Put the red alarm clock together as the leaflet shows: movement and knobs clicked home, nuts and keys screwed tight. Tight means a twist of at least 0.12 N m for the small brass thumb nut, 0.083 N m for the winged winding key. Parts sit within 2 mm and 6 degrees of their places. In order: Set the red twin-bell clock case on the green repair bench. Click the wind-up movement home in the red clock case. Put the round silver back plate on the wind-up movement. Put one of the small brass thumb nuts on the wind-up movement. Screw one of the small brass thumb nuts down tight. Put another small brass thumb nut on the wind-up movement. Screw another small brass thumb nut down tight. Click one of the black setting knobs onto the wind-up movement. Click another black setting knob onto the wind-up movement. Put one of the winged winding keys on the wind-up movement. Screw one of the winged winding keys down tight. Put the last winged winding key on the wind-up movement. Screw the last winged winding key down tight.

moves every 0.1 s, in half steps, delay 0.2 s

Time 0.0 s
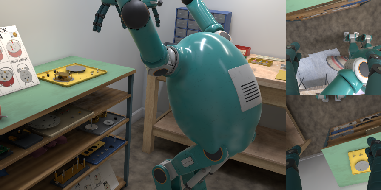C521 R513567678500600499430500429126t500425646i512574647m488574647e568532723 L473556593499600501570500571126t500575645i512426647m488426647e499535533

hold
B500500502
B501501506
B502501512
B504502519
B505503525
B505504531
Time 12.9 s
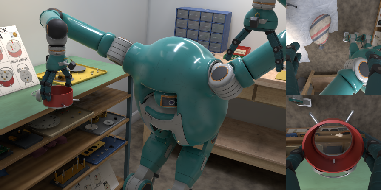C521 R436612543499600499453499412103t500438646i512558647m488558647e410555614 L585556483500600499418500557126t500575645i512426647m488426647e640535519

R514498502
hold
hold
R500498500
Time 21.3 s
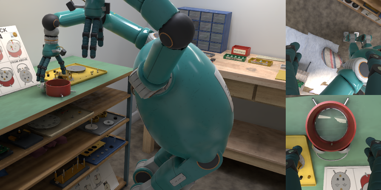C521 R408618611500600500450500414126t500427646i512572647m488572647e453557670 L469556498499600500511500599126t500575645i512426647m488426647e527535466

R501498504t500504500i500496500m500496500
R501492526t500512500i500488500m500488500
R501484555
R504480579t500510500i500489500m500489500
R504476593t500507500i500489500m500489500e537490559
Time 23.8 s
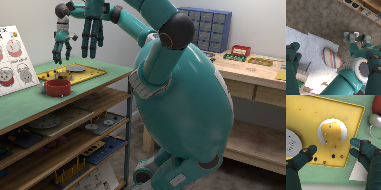C521 R409617656499600495475494403065t500458645i512541647m488541647e472560700 L469556498499600500511500599126t500575645i512426647m488426647e527535466

R500528500498488500500
R500516502
hold
R500500500
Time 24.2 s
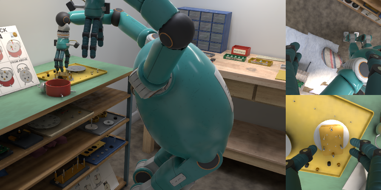C521 R409623656499600493482493402065t500458645i512541647m488541647e473562701 L469556498499600500511500599126t500575645i512426647m488426647e527535466

hold
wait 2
R500514500
R500528500
R500534500
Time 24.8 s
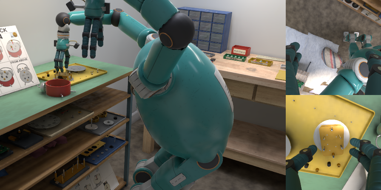C521 R409625656499600493482493402065t500458645i512541647m488541647e472563701 L470556498499600500511500599126t500575645i512426647m488426647e527535466

R500530500
R500522500
R500514500
R500508500500500502500
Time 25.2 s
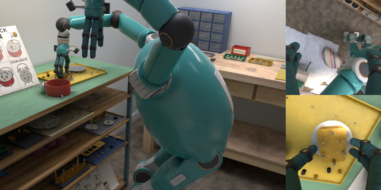C521 R409630656499600493482493402065t500458645i512541647m488541647e472565702 L469556498499600500511500599126t500575645i512426647m488426647e527535466

hold
R500500500
hold
Rt500504500i500496500m500496500
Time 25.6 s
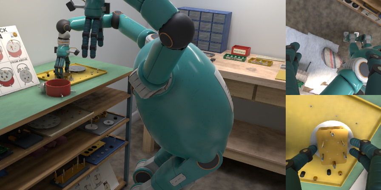C521 R409631656498600493482493402065t500459645i512540647m488540647e472566702 L469556498499600500511500599126t500575645i512426647m488426647e527535466

Rt500505500i500495500m500495500
Rt500505500
Rt500505500i500495500m500495500
Rt500502500i500498500m500498500
Rt500506499i500495499m500495499
Rt500507499i500495499m500495499
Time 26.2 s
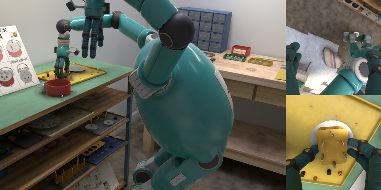C521 R409631656498600493482493402051t500466645i512534646m488534646e472566702 L469556498499600500511500599126t500575645i512426647m488426647e527535466

Rt500507499i500494499m500494499
Rt500507499
Rm500494499
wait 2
R500478500
R500456498
R501434490500506500500e501470490
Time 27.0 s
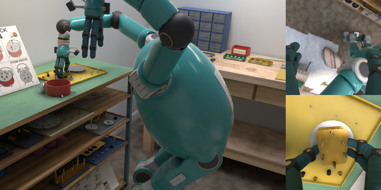C521 R410631656498600493482493402050t500466645i512533646m488533646e472565702 L469556498499600500511500599126t500575645i512426647m488426647e527535466

R503424478500510500500
R505438446500516500500
R507464414500522500500
R508484394500524500500e462482453
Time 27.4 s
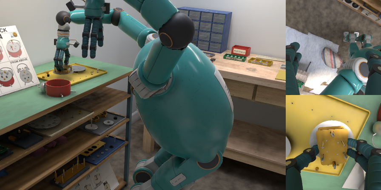C521 R410617653498600493477493403050t500466645i512533646m488533646e471559699 L469556498499600500511500599126t500575645i512426647m488426647e527535466

R508496392500524500500e461480446
R510500392500524500500e461482442
R509498398498524500500e461488441
R508498408498520500500e467488443
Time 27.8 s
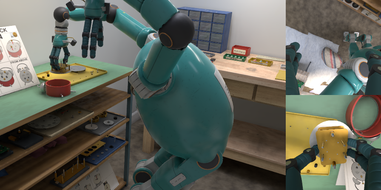C521 R412614628497600494458493409050t500466645i512533646m488533646e463555687 L469556498499600500511500599126t500575645i512426647m488426647e527535466

R506498424498514500500e474490450
R505500444500510500500e481492459
R503500462500506500500
R501498480
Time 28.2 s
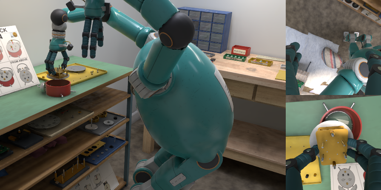C521 R413614612496600494448493415050t500466645i512533646m488533646e457553676 L469556498499600500511500599126t500575645i512426647m488426647e527535466

hold
hold
hold
R506508497499500504500
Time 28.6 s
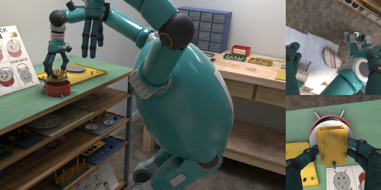C521 R413614608496600494447493416050t500466645i512533646m488533646e456553674 L469556498499600500511500599126t500575645i512426647m488426647e527535466

R511514493499500506500
R508516497499498506500
R504514499
R502508500
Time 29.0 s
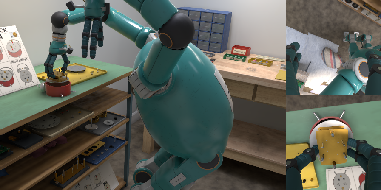C521 R414616608493600494447491416050t500466645i512533646m488533646e456554676 L469556498499600500511500599126t500575645i512426647m488426647e527535466

hold
hold
R500500500
R498502500
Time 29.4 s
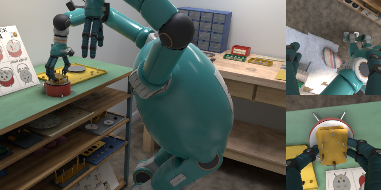C521 R415618608492600494448491415050t500466645i512533646m488533646e456554676 L469556498499600500511500599126t500575645i512426647m488426647e527535466

R498506500
R500508500
R502508500
R500508500
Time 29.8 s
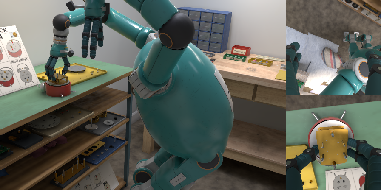C521 R414619608493600494448491415050t500466645i512533646m488533646e456555676 L469556498499600500511500599126t500575645i512426647m488426647e527535466

R500510500
R500510500
hold
hold
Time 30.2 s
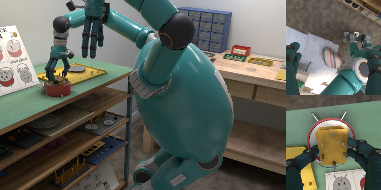C521 R415621608493600494448491415050t500466645i512533646m488533646e456556676 L469556498499600500511500599126t500575645i512426647m488426647e527535466

hold
R500506500
R500514500
R500520500
R500518500
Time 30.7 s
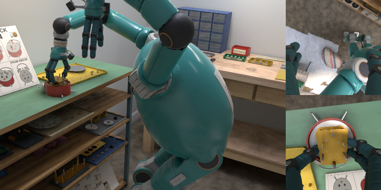C521 R415622608493600494448491415050t500466645i512533646m488533646e455557676 L469556498499600500511500599126t500575645i512426647m488426647e527535466

R500514500
R500510500
R500506500
R500504500
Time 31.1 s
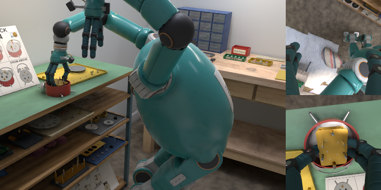C521 R415626607493600493448491415050t500466645i512533646m488533646e455558676 L469556498499600500511500599126t500575645i512426647m488426647e527535466

Rt500505499m500496500
Rm500497500
Rt500504499
Ri500496500m500498500
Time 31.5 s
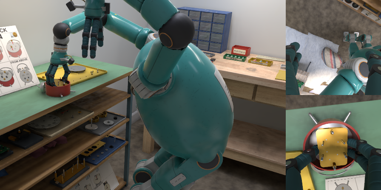C521 R415627607493600494448491415049t500466645i512533646m488532646e455559676 L469556498499600500511500599126t500575645i512426647m488426647e527535466

R498500500t500503500i500498500
Rt500501500i500499500m500499500
R500500500t500499500i500501500m500501500
Rt500498500i500502500m500502500
Rt500498500i500503500m500503500
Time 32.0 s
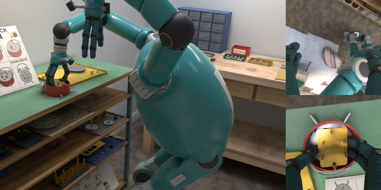C521 R415627607493600494448491415054t500464645i512535647m488534647e454559676 L469556498499600500511500599126t500575645i512426647m488426647e527535466

hold
Rt500499500i500501500
Rt500499500
hold
R500498500
R500494500e502492498
R500488500e504484497
R500484500e504488499
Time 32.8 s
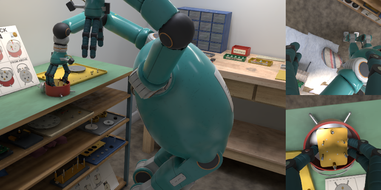C521 R415626607493600494448491415056t500463645i512536647m488536647e455558676 L469556498499600500511500599126t500575645i512426647m488426647e527535466

R500482500
R500482500
R500488500
hold
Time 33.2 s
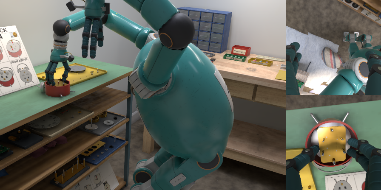C521 R415622608493600494448491415056t500463645i512536647m488536647e455556676 L469556498499600500511500599126t500575645i512426647m488426647e527535466

hold
R500500500m500501500
R500502500502500502500t500498500i500501500m500502500
R502506498511500509500
R503512496520502517500
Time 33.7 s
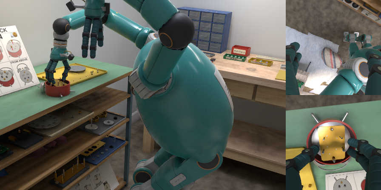C521 R415622608492599494448491415056t500463645i512536647m488536647e456556676 L469556498499600500511500599126t500575645i512426647m488426647e527535466

R503514496515502512500i500501500
R500516498505500505500
R500516502
R500512502
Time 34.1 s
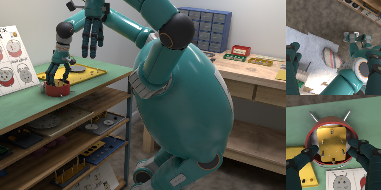C521 R415625607484599504448495415059t500461645i512537647m488537647e454554672 L469556498499600500511500599126t500575645i512426647m488426647e527535466

R500506500
hold
Ri500502500
hold
Rt500504500i500497500m500496500
Rt500505500m500495500
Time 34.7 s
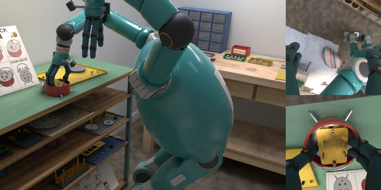C521 R415626608484599503448494415058t500461645i512536646m488537647e454555673 L470556498499600500511500599126t500575645i512426647m488426647e527535466

Rt500501500i500500501m500499500
Rt500503500i500497500m500498500
Rt500506499i500495499m500496499
hold
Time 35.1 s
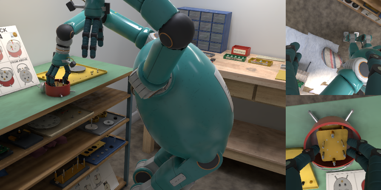C521 R415626607484599503448494415052t500464645i512534647m488533646e454555673 L469556498499600500511500599126t500575645i512426647m488426647e527535466

Rt500507499i500493499m500495499
Rt500507499
Rm500497500
Rt500507499i500493499m500498500
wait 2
R500498500
R500494500
R500488500
R500482500
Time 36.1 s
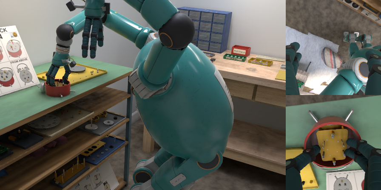C521 R415626607484599503448495415048t500466645i512533646m488530646e454555673 L469556498499600500511500599126t500575645i512426647m488426647e527535466

R500478500t500504500i500497500m500497500
R500474500t500496501i500505501m500502501
R500470500t500495501
R500474500
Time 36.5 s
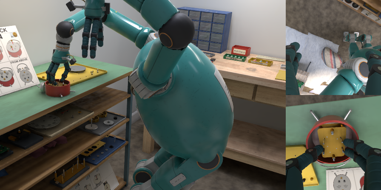C521 R415622607484599503448495415039t500472645i512527646m488529646e455553673 L469556498499600500511500599126t500575645i512426647m488426647e527535466

Rm500502500
hold
R500500500t500501500i500498500m500498500
R498500502499514494500t500510500i500490500m500495500
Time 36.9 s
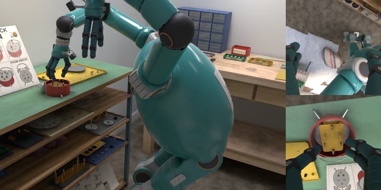C521 R415618607484599503448495415048t500467645i512532647m488532647e456552673 L469556498499600500511500599126t500575645i512426647m488426647e527535466

R496502503496534485500
R495506505492544481500t500505500i500495500m500495500
R496508503490546481500t500503500i500496500m500495500
R498508502492534485500m500495500
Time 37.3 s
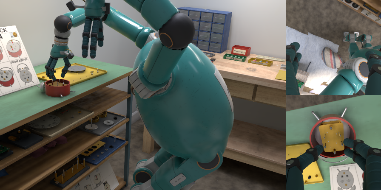C521 R414618608491600503435497424034t500475645i512524647m488528647e455553671 L470556498499600500511500599126t500575645i512426647m488426647e527535466

Rt500503499m500498499
Rt500501500i500499500m500499500
Rt500502500i500498500m500498500
Rt500505499i500496499m500496499
